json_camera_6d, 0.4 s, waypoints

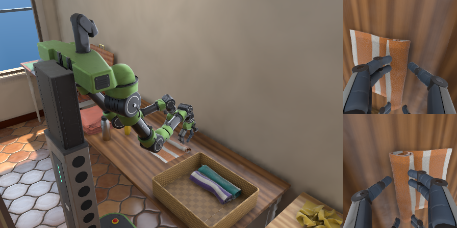R 90 176 1876, -20 93 31, -73 7 -68, 34, tips 0 -26 145, 12 25 147, -12 25 147. L -15 120 1978, -21 93 32, 73 -7 68, 34, tips 0 26 146, 12 -25 147, -12 -25 147. Base. Camera 1920, 1 -88 -48
{"right": {"position": [0.090, 0.176, 1.876], "rotation": [0.650, 0.367, -0.665, -0.732, 0.067, -0.678], "gripper": 0.034, "thumb": [0.000, -0.026, 0.145], "index": [0.012, 0.025, 0.147], "middle": [-0.012, 0.025, 0.147]}, "left": {"position": [-0.015, 0.120, 1.978], "rotation": [-0.649, -0.371, 0.665, 0.732, -0.067, 0.678], "gripper": 0.034, "thumb": [0.000, 0.026, 0.146], "index": [0.012, -0.025, 0.147], "middle": [-0.012, -0.025, 0.147]}, "base": [0.000, 0.000, 0.000]}

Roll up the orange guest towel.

{"right": {"position": [0.091, 0.205, 1.892], "rotation": [0.651, 0.372, -0.662, -0.724, 0.043, -0.688], "gripper": 0.034, "thumb": [0.000, -0.026, 0.145], "index": [0.012, 0.025, 0.147], "middle": [-0.012, 0.025, 0.147]}, "left": {"position": [-0.013, 0.148, 1.994], "rotation": [-0.649, -0.376, 0.662, 0.725, -0.039, 0.688], "gripper": 0.034, "thumb": [0.000, 0.026, 0.146], "index": [0.012, -0.026, 0.147], "middle": [-0.012, -0.025, 0.147]}, "base": [0.000, 0.000, 0.000]}
